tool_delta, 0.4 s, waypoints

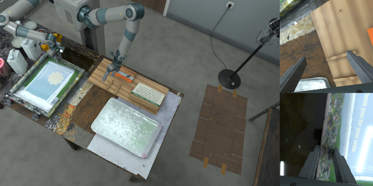R -545 1547 1090, 0 100 1, -45 1 -89, 32. L -104 1463 884, -38 90 -23, 57 42 70, 100. Base. Camera 1579, 9 88 46, 99 -11 0

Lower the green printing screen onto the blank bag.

R499499508499499500491 L471614466470485482500 B500500500
